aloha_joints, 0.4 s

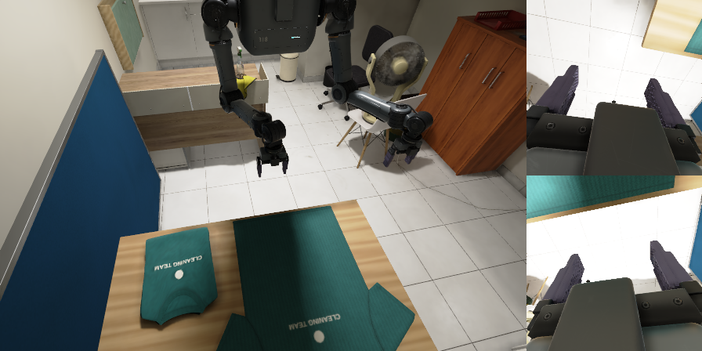R joints 8 -3 -19 98 -1 -106 20, 452 -103 1069, 0 0 -100, 0 -100 0, 94. L joints 16 8 22 84 5 -102 -28, 486 451 1059, 0 0 -100, 0 -100 0, 94. Torso joints 696. Base. Camera 1140 -281 1838, -65 13 -75, 19 98 1
[0.272, 0.133, 0.388, 1.472, 0.080, -1.775, -0.488, 1.00, 0.137, -0.052, -0.325, 1.704, -0.018, -1.850, 0.346, 1.00, 0.696, 0.000, 0.000, 0.000]

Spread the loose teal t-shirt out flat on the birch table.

[0.265, 0.126, 0.368, 1.486, 0.089, -1.779, -0.475, 1.00, 0.139, -0.052, -0.319, 1.701, -0.019, -1.850, 0.342, 1.00, 0.696, 0.000, 0.000, 0.000]
